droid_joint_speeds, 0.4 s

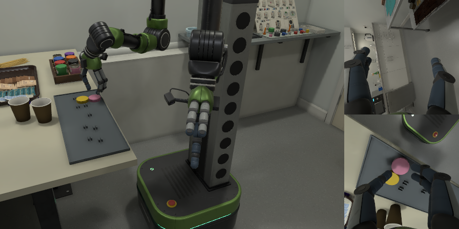R joints -33 -3 113 -41 -103 -106, 416 -84 809, -1 0 -100, -60 80 0, 40, tips 0 -30 146, 12 28 146, -12 28 147. L joints 58 -9 134 0 -102 0, 323 600 952, 48 75 -46, -25 -38 -89, 126, tips 0 75 145, 12 -74 147, -12 -74 147. Torso joints 588. Base. Camera 573 1020 1306, -36 -79 -50, -91 41 3

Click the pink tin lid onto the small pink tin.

[0.01, -0.03, -0.13, 0.02, 0.12, 0.10, 0.68, 0.000, 0.000, 0.000, 0.000, 0.000, 0.000, 0.000, 0.000, 0.000, 0.00, 0.00, 0.00, 0.00, 0.00, 0.00, 0.00, 0.000, 0.000, 0.000, 0.000, 0.000, 0.000, 0.000, 0.000, 0.000, 0.000, 0.000, 0.000, 0.000]
